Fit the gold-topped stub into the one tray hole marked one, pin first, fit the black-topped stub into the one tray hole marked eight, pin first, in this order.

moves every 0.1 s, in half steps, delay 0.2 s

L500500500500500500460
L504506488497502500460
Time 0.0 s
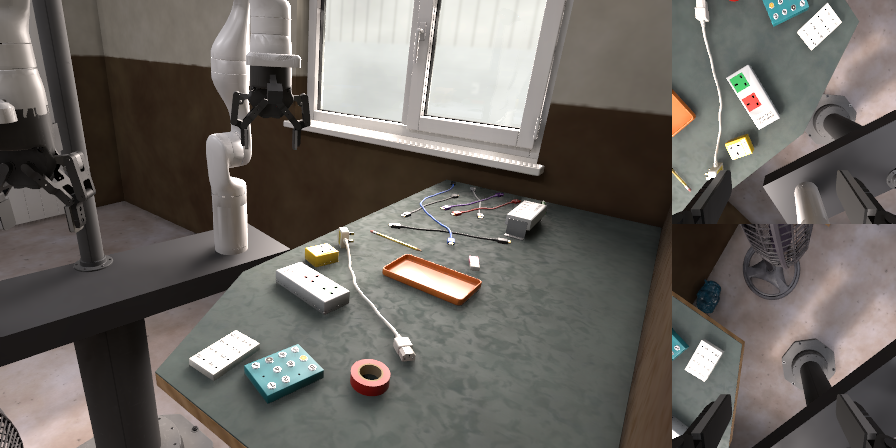C522 R411561382502600502400502501085e334465400 L475547458499600499402499478085e441461528

L511514467493504500460
L520526449489504498500
L526536433483506497500
L527544424482508498460
L530550422480510497460
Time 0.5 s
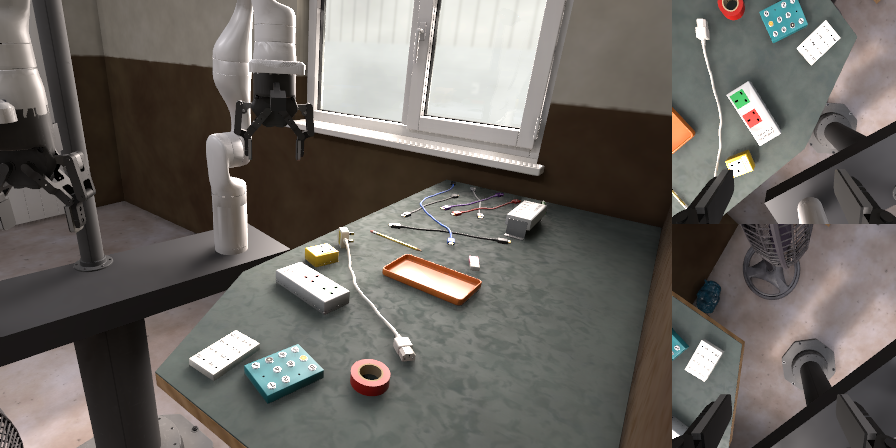C522 R411561382502600502400502501085e334465400 L479552447500600491402498482070e445461524

L529556423478510496462
L527558424479508498500
L528560426479508498500
L528564429478508496500
L527568434478508496500
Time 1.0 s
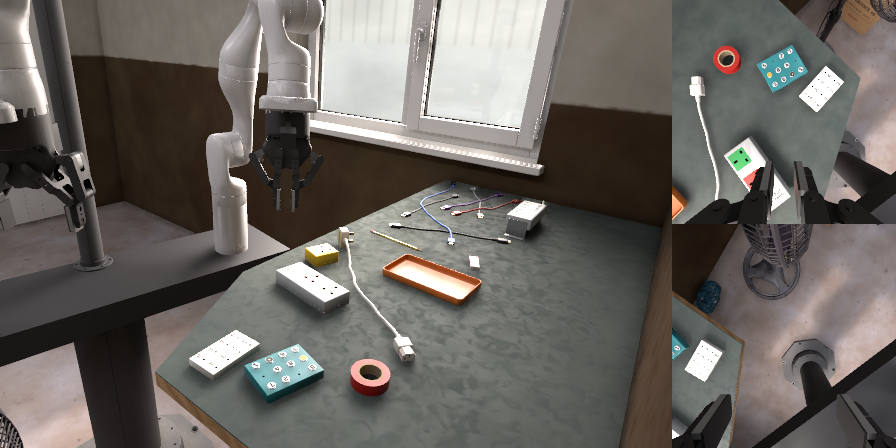C522 R411561382502600502400502501085e334465400 L487568425500597474400498491018e456464513

L525572435478508496500
L521572443479508498500
L517570451480508497500
L514566461483506497500
L510560469484506499500
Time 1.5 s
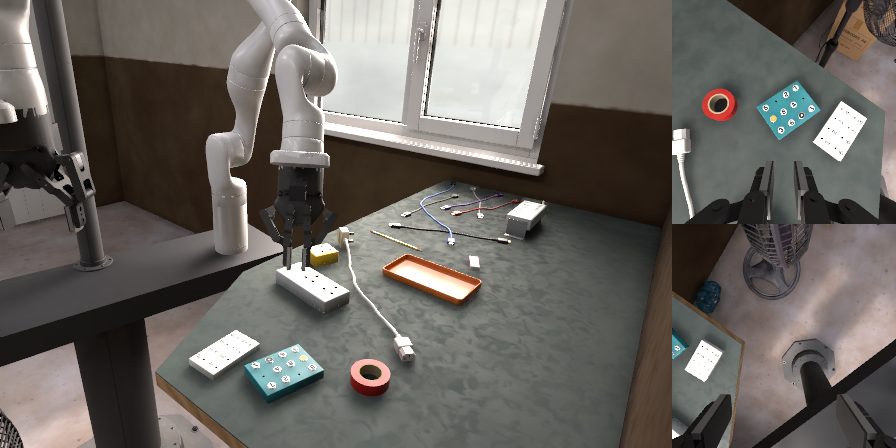C522 R411561382502600502400502501085e334465400 L493588408500590457400499499018e470470503

L507550475489504498500
L506544484
L501532487497500500500
L500524493
L499512496
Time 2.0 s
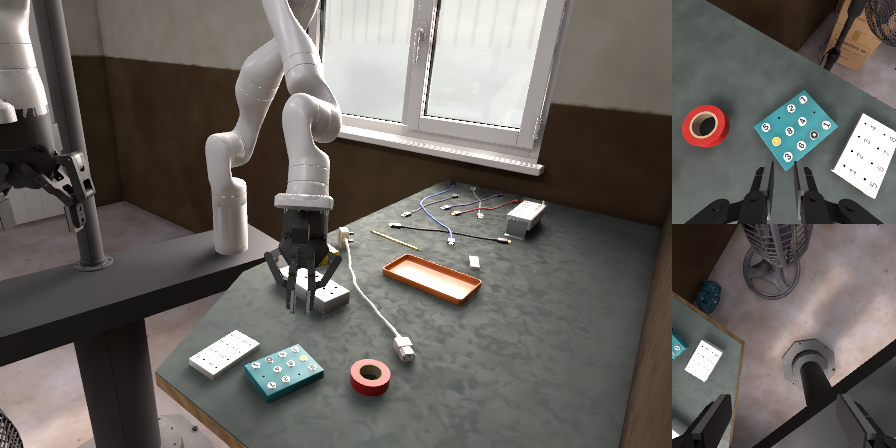C522 R411561382502600502400502501085e334465400 L495601402499587450400500502018e481477497

L499506498
hold
hold
L500500500
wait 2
L505512479
L511522460
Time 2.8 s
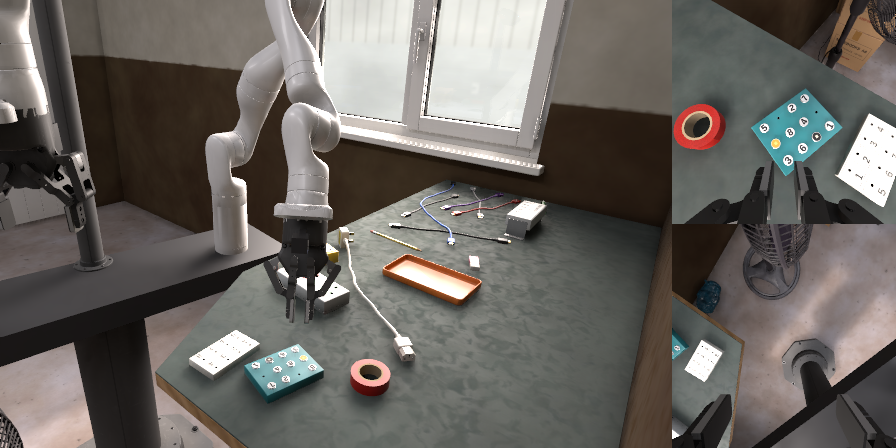C522 R411561382502600502400502501085e334465400 L495603401499587450400500502018e482478496

L512532457
L511534467
L505534479
L503526490
L502516496
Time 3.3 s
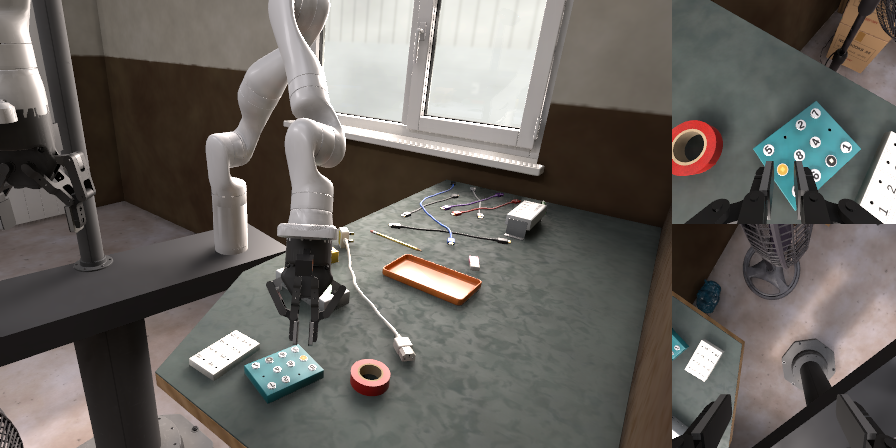C522 R411561382502600502400502501085e334465400 L497610393499587450400500502018e486485486

L498514501
L500508500
hold
L500502500
hold
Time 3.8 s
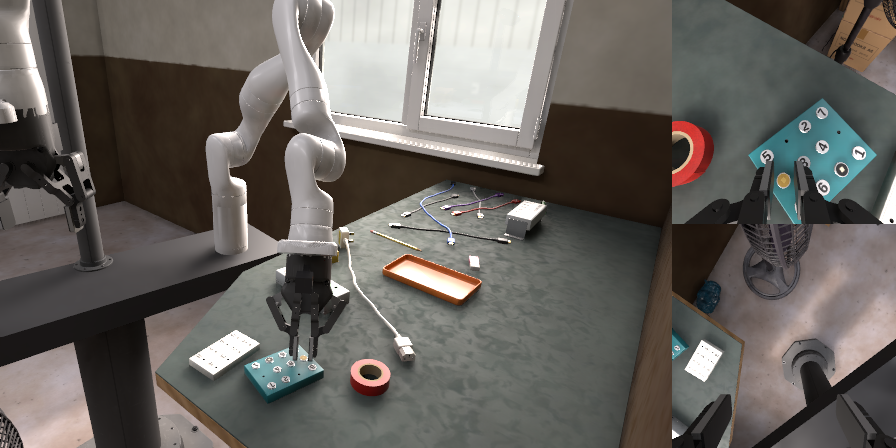C522 R411561382502600502400502502085e334465400 L497614392499587450400500502018e487487485

hold
L500502500500500500492
hold
hold
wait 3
L500502500500500500497
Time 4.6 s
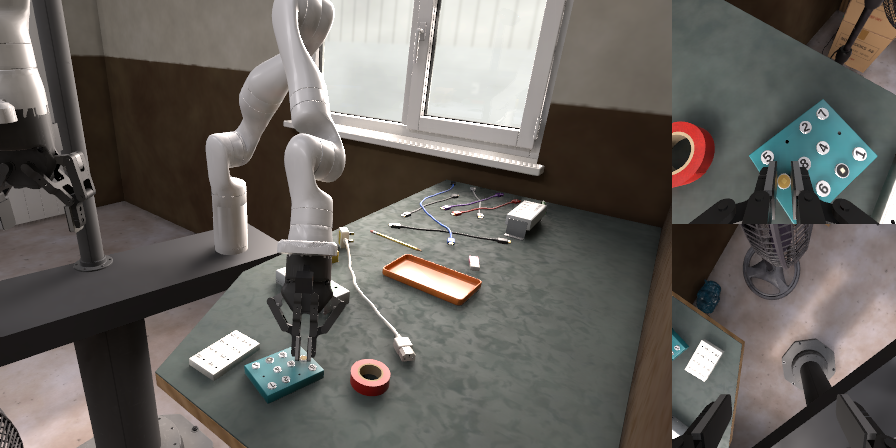C522 R411561382502600502400502501085e334465400 L497614392499586450400500502012e487487484

hold
hold
L500496500
L500490500
L500482500500500500500
L502480499
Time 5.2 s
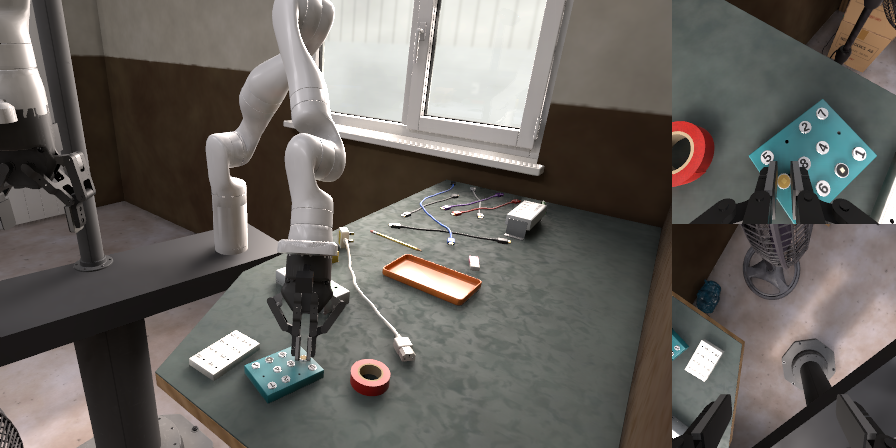C522 R411561382502600502400502501085e334465400 L497614392499587450400500502011e487487485

L500488500
L500496500
hold
hold
L479488508500502500500
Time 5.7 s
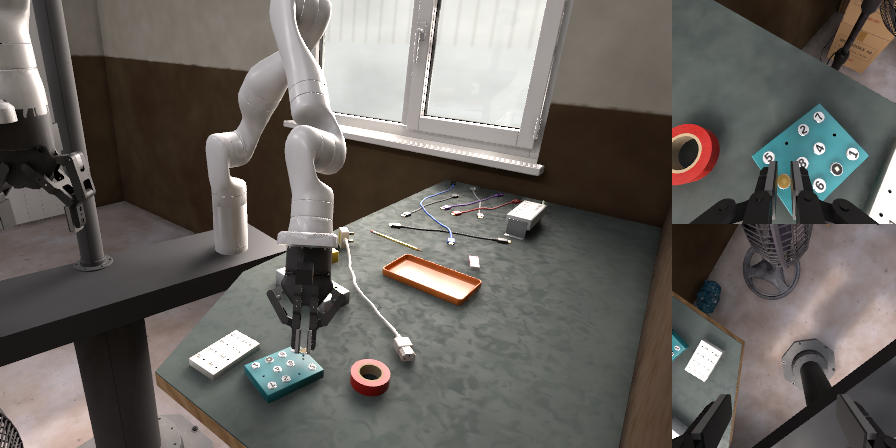C522 R411561382502600502400502501085e334465400 L497610392499587450400500502011e486485486

L456478517
L432478521500504500500
L426492528500506500500
L428502527500506500500
L441508520
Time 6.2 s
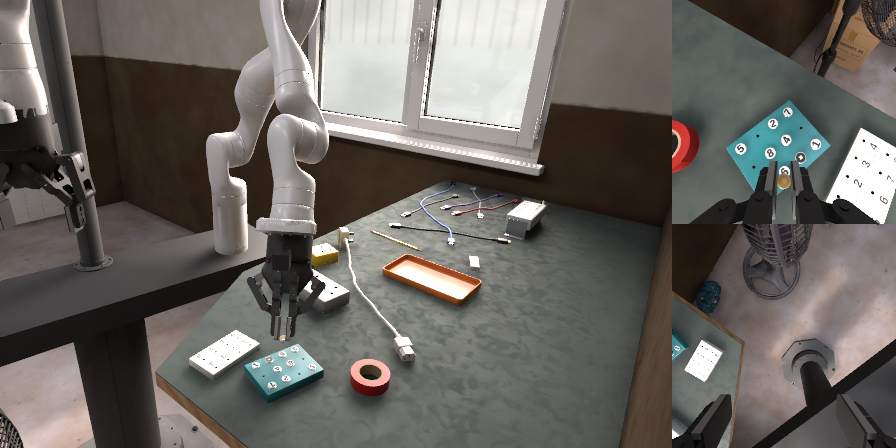C522 R411561382502600502400502501085e334465400 L484607397497586450400500505011e479479489

L457516516
L475520510500502500500
L491518504
L496512501
hold
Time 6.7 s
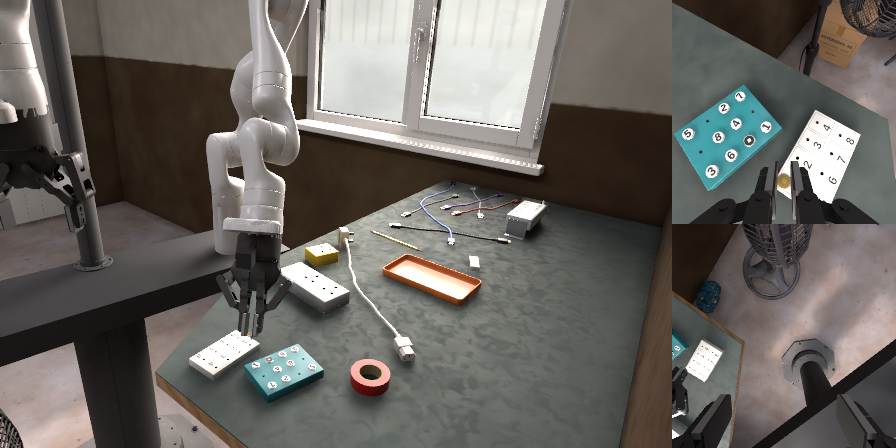C522 R411561382502600502400502501085e334465400 L474611400497586450400500507011e476479488

L498504501
L500502500
hold
hold
hold
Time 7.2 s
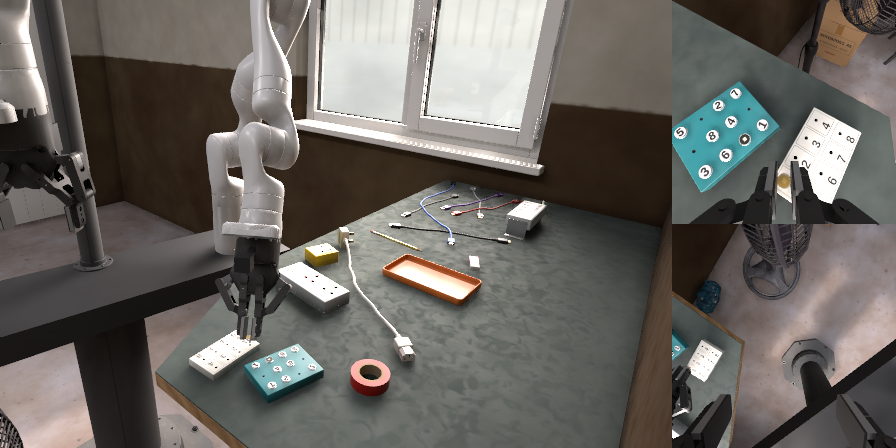C522 R411561382502600502400502501085e334465400 L474611400496586450400500507011e476479487

hold
L500502500
L500504500
L500506500
L500504500
L500504500
L500504500
L500504500
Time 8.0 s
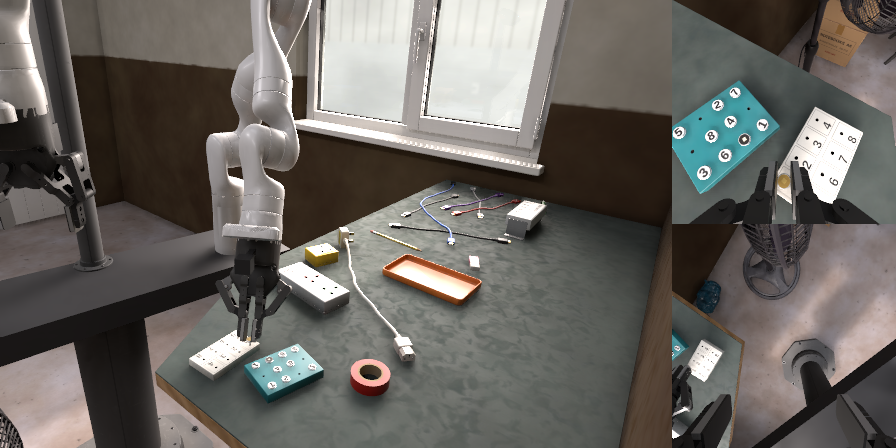C522 R411561382502600502400502501085e334465400 L474612400496586450400500507011e477480487

hold
hold
L500502500
hold
hold
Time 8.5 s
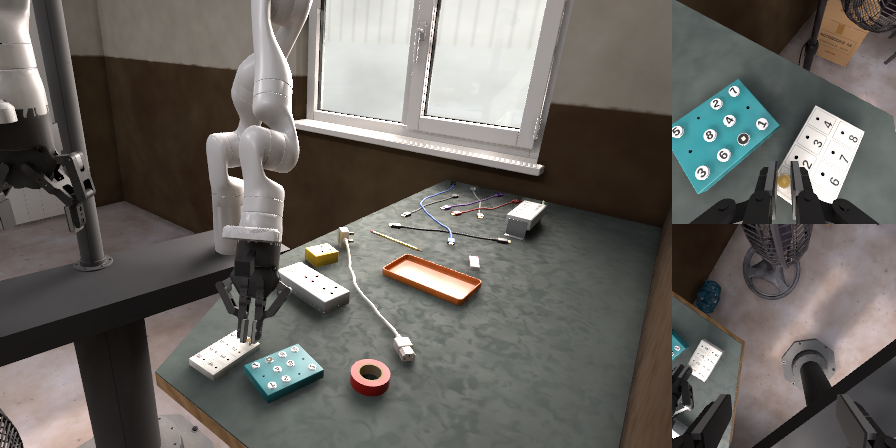C522 R411561382502600502400502501085e334465400 L474613400496586450400500507011e477480486

L500502503
hold
L500500500
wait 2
L500502500
L500506500
L500508500
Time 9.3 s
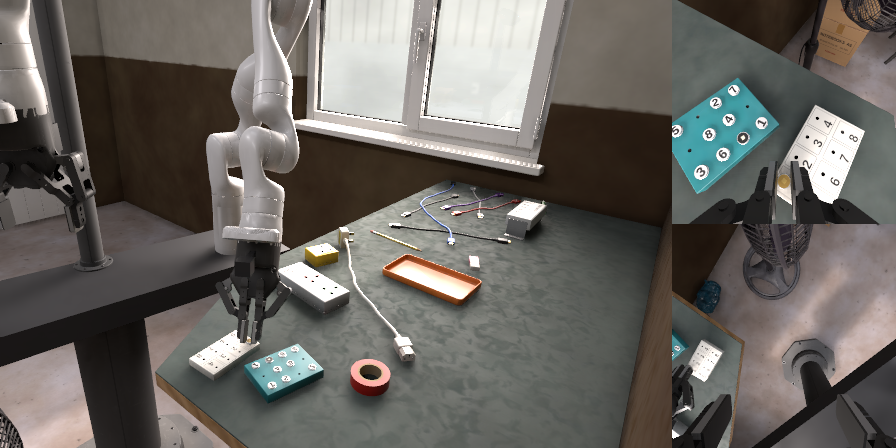C522 R411561382502600502400502501085e334465400 L474613401496586450400500507011e477480486

L500506500
hold
hold
hold
L500500500500500500506
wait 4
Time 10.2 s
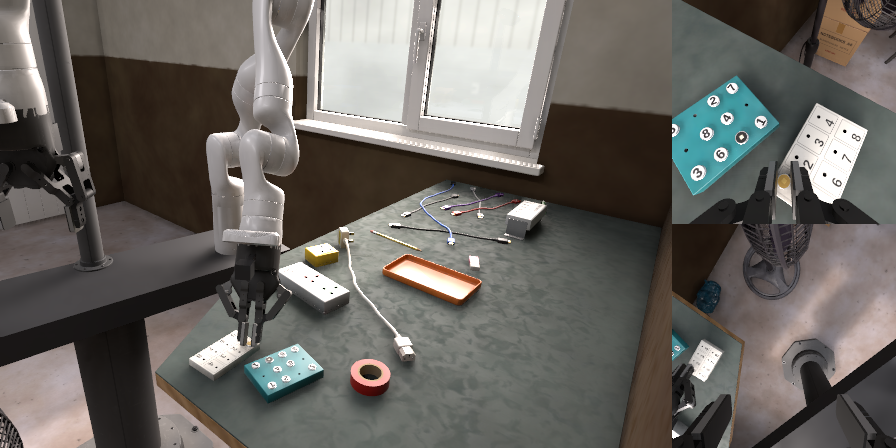C522 R411561382502600502400502501085e334465400 L474615400496586450400500507011e478481486

hold
hold
hold
L500492500
L502484499
L510472493500498500500
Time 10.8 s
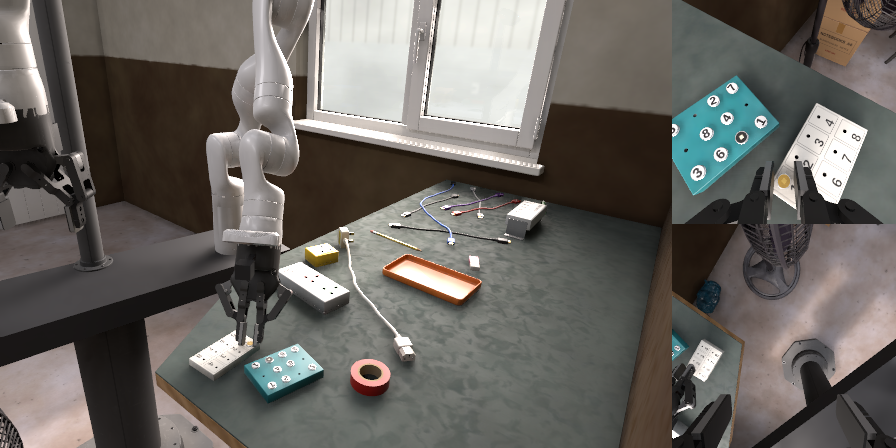C522 R411561382502600502400502501085e334465400 L474615401496586450400500507018e478481486

L519470489500496500500
L528476480500496500500
L536488475501494502500
L532498472501494502500
L523504477500496500500
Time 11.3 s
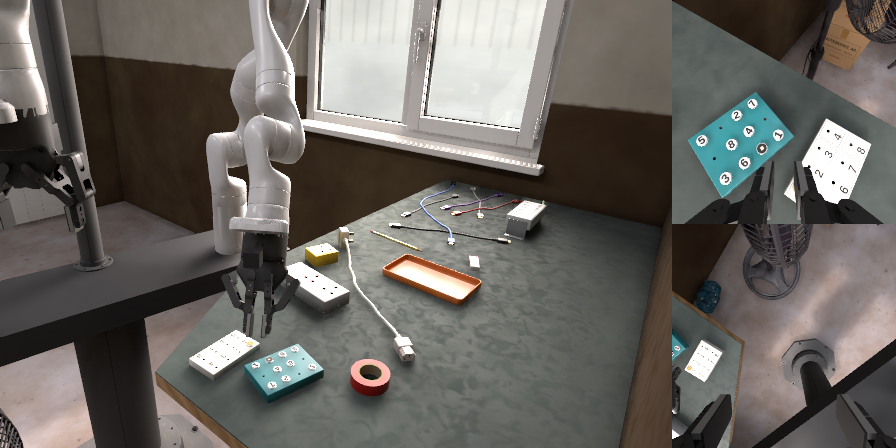C522 R411561382502600502400502501085e334465400 L479608397498586450400500504018e475478488

L513508484
L509508489
L503504490
hold
hold
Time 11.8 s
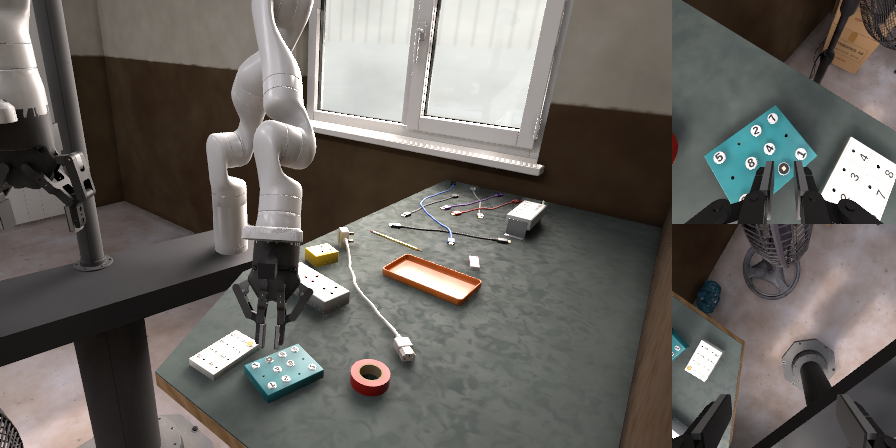C522 R411561382502600502400502501085e334465400 L484609392499587450400500502018e477481484

hold
hold
L500512493
L499524488
L500524493
L502510496
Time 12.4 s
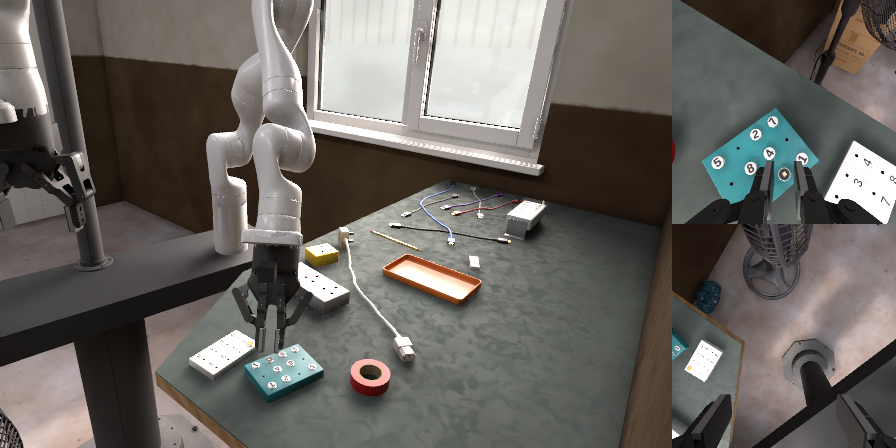C522 R411561382502600502400502501085e334465400 L484612391499587450400499502018e478483482

L502506499
L498506501
hold
hold
hold
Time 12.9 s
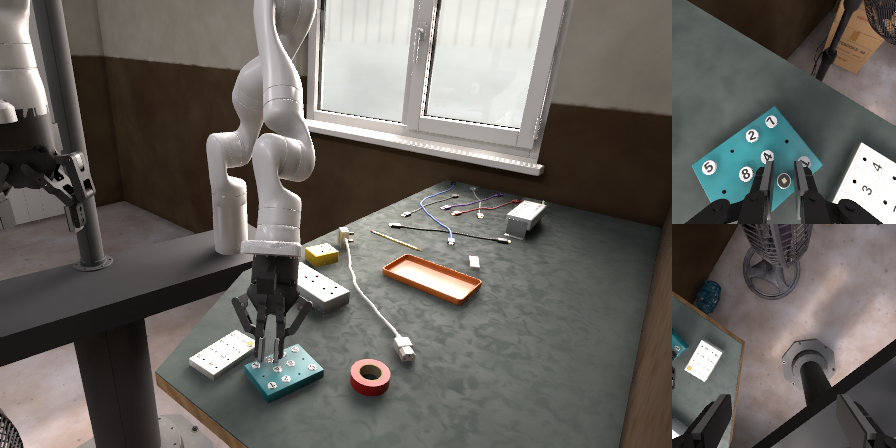C522 R411561382502600502400502501085e334465400 L484614390499586450400500502018e479484480

L500500500500500500492
hold
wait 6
L500496500
L500490500
L500482500
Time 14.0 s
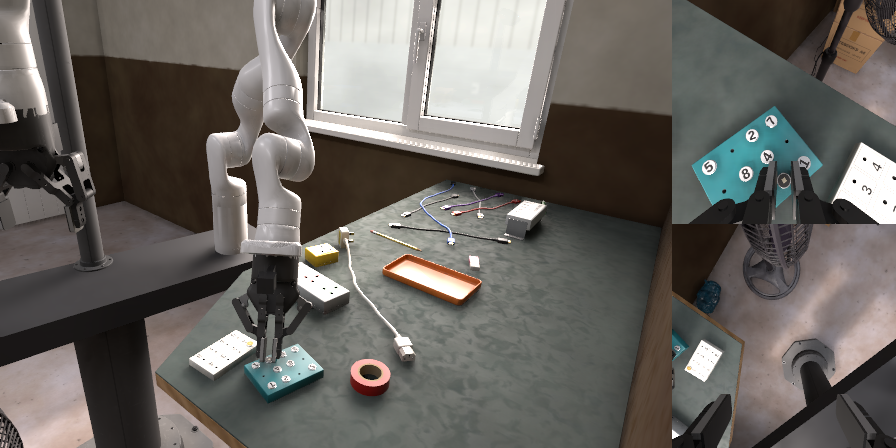C522 R411561382502600502400502501085e334465400 L484614390499586450400500502012e479484481

L500480500
hold
hold
L500500500
hold
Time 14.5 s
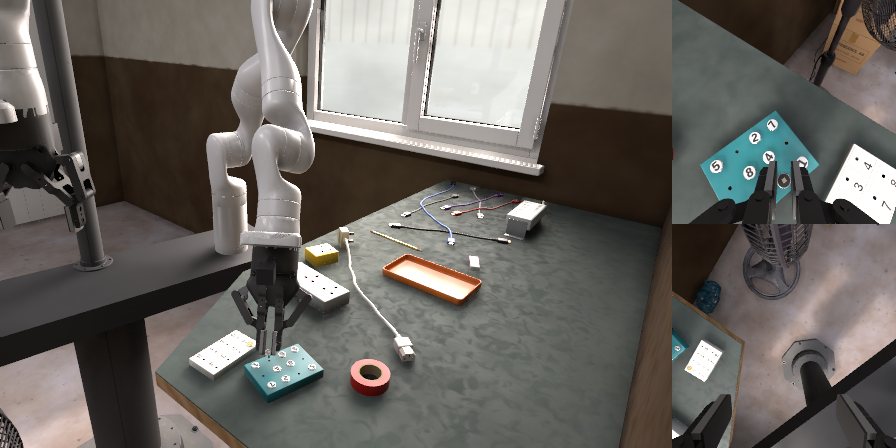C522 R411561382502600502400502501085e334465400 L484610390499586450400500502012e477482482

L497498500
L483490500
L466482500500504500500
L446482499500506500500
L432490501502506499500
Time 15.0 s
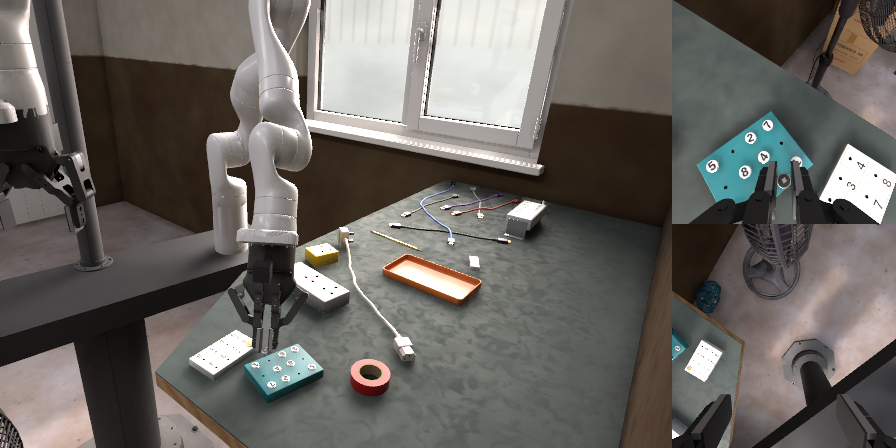C522 R411561382502600502400502501085e334465400 L480608390498586450400500503012e475481483

L427496501502508499500
L437502501500506500500
L448508503500504500500
L454510498500504500500
L470516499500504500500
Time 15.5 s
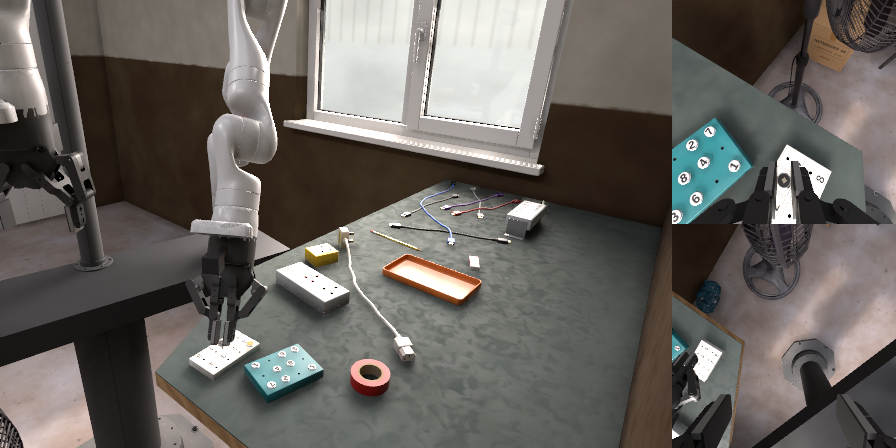C522 R411561382502600502400502501085e334465400 L462607390496587450400500509012e465478481

L481520501
L493514500
L497508500
L500506500
hold
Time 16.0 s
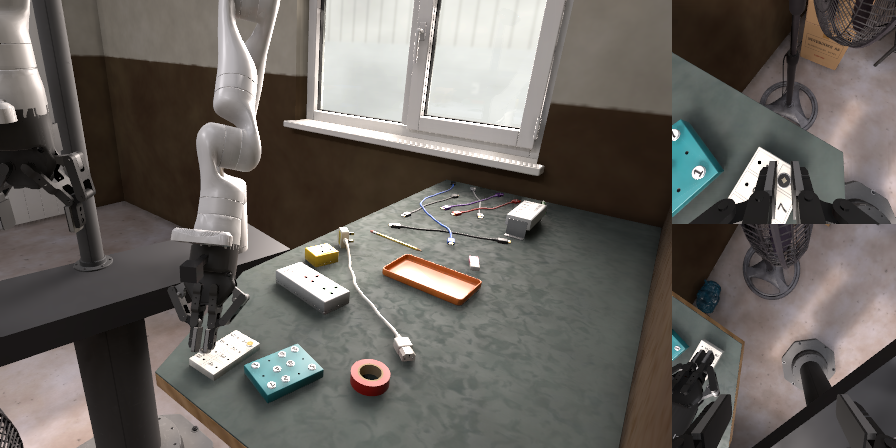C522 R411561382502600502400502501085e334465400 L458611390495587450401500510012e463479478

L500500500
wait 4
L500502500
L500504500
L500506500
L500504500
L500504500
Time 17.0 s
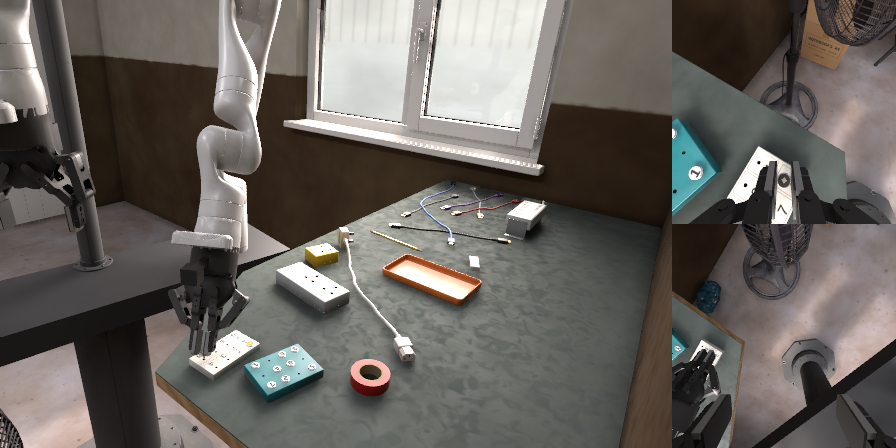C522 R411561382502600502400502501085e334465400 L458612390495587450401500511012e464480477

hold
L500504500
hold
hold
hold
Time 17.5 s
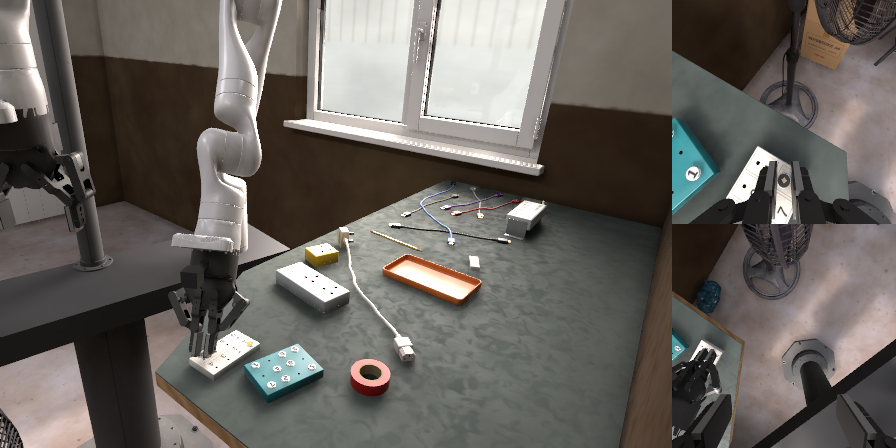C522 R411561382502600502400502501085e334465400 L458613390495587450401500511012e464480477

L500504500
L500506500
L500508500
L500504500
hold
L500502500
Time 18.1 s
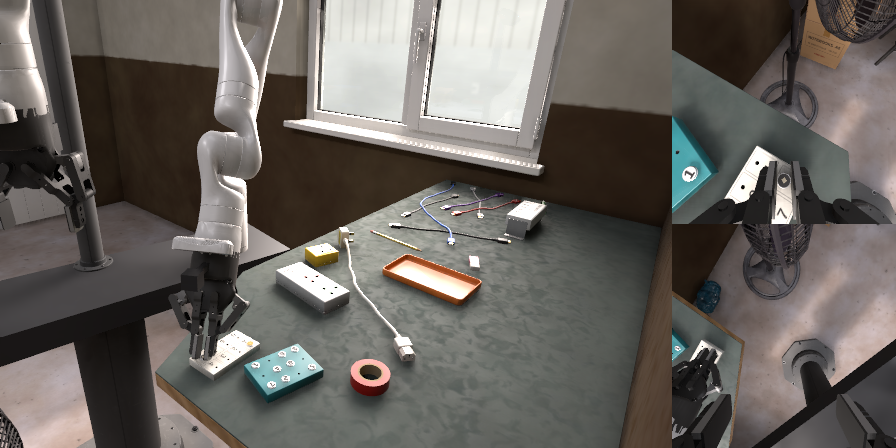C522 R411561382502600502400502501085e334465400 L458614390495587450401500511012e465481476

hold
hold
L500500500500500500506
hold
hold
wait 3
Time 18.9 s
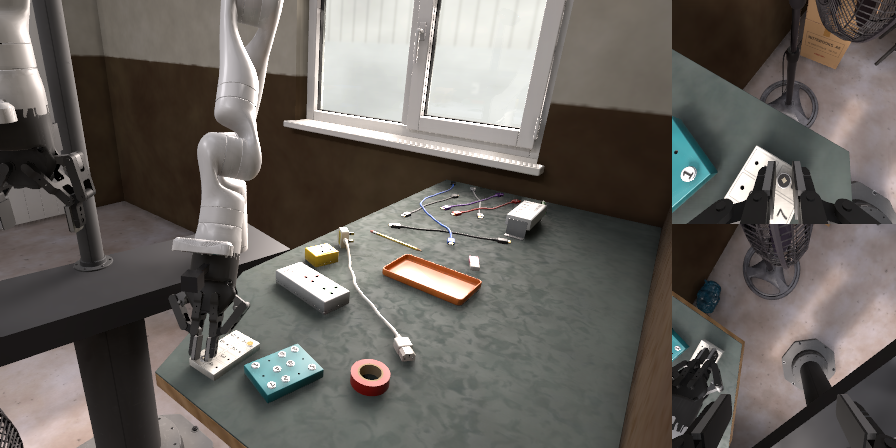C522 R411561382502600502400502501085e334465400 L458615390495587450401500511018e465481476

hold
L500492500500500500540
L500480500500500500540
L501462504500500500540
L502448513500500500540
L502436528500500500532
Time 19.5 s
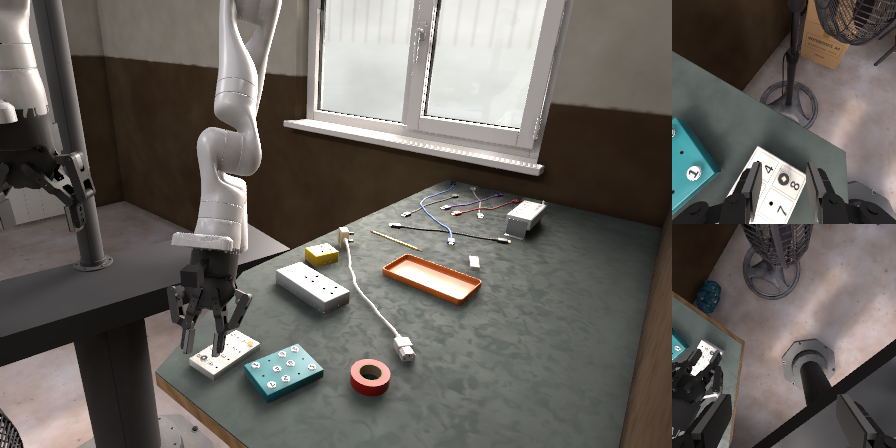C522 R411561382502600502400502501085e334465400 L458612390495587450401500511046e464480477

L505432541
L505440545
L504452544
L503466539
L504472529
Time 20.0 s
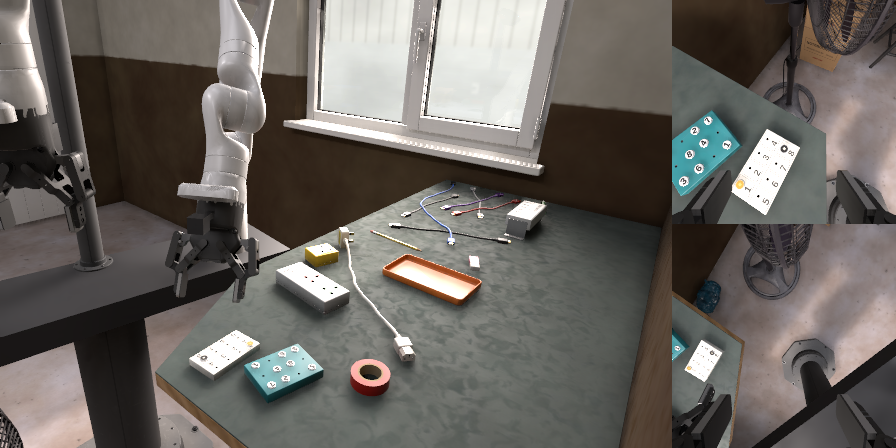C522 R411561382502600502400502502085e334465400 L459594401495587450401500510085e459469497

L502488516
hold
L502502499
hold
hold
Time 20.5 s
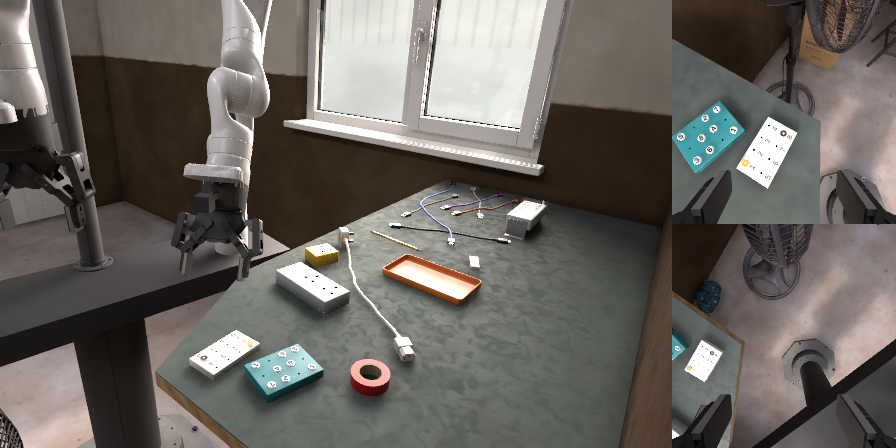C522 R411561382502600502400502501085e334465400 L459590405495587450401500511085e458467503

L500500500
hold
hold
hold
hold
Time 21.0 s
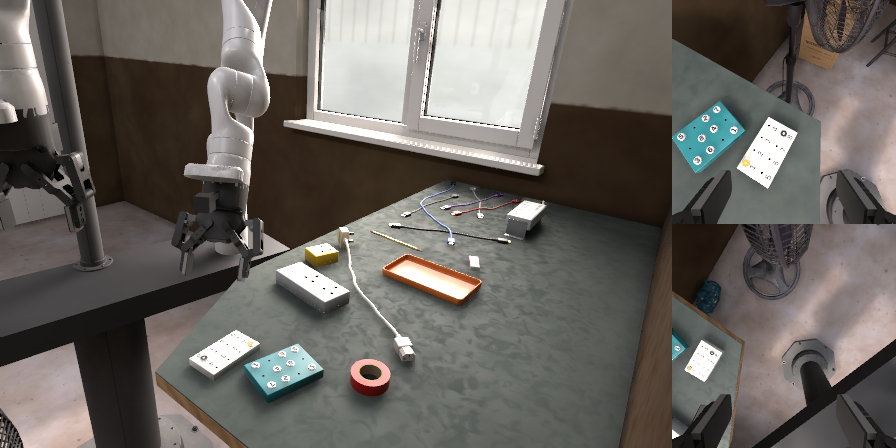C522 R411561382502600502400502501085e334465400 L459590405495587450401500511085e458467503

hold
hold
hold
hold
hold
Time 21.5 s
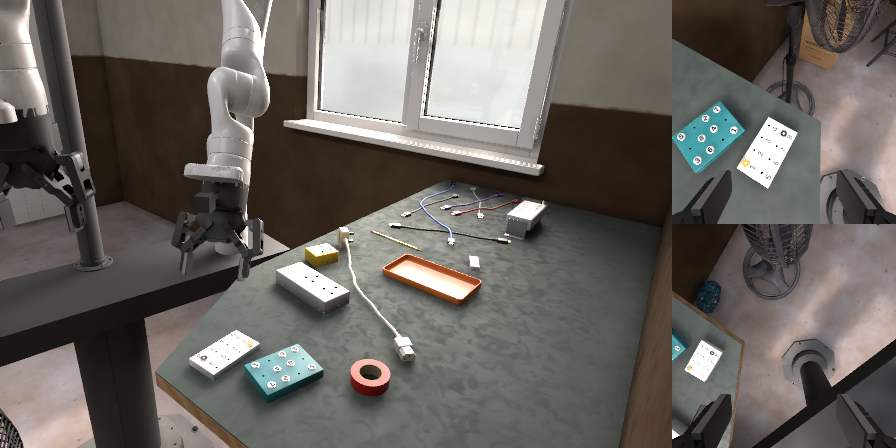C522 R411561382502600502400502501085e334465400 L459590405495587450401500511085e458467503

done
